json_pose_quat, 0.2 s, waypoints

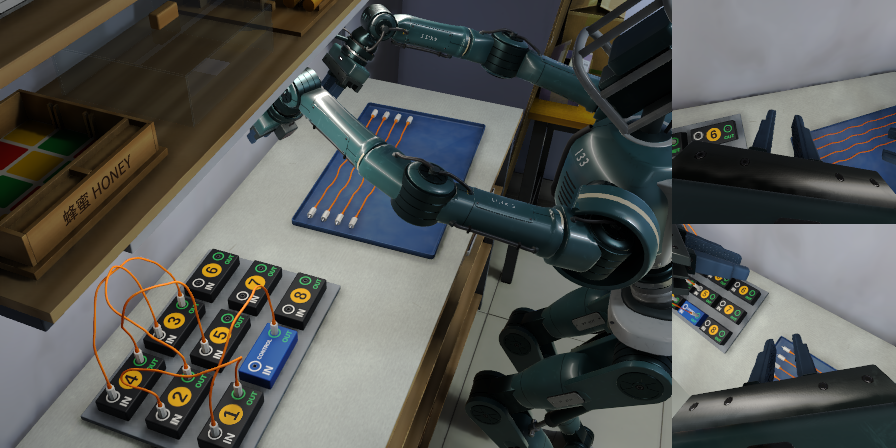R 667 49 1102, 42 48 -77, 76 -65 0, 24. L 723 199 1099, 60 -22 -77, -35 -94 0, 24. Base. Camera 48 1192 1882, 34 -68 -65, -89 -45 0
{"right": {"position": [0.667, 0.049, 1.102], "rotation": [0.141, -0.854, -0.394, -0.309], "gripper": 0.024}, "left": {"position": [0.723, 0.199, 1.099], "rotation": [0.061, 0.925, -0.165, 0.336], "gripper": 0.024}, "base": [0.000, 0.000, 0.000]}

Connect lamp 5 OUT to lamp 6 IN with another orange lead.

{"right": {"position": [0.667, 0.049, 1.101]}, "base": [0.000, -0.027, -0.005]}
